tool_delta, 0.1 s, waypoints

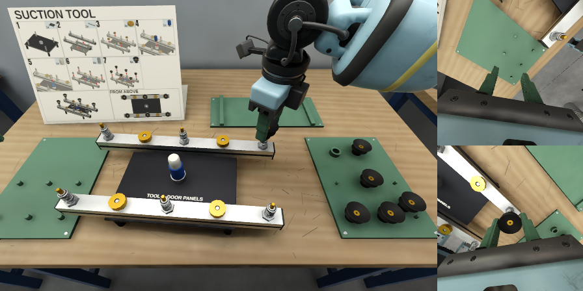R 101 296 299, 0 100 1, 60 -1 80, 42. L -389 264 218, 0 100 0, 37 0 -93, 46. Base. Head 0 50. Camera 1282, 0 76 65, 100 0 0

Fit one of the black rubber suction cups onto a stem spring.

R500500511501499500490 L500499501499501502500 B500500500 E500502
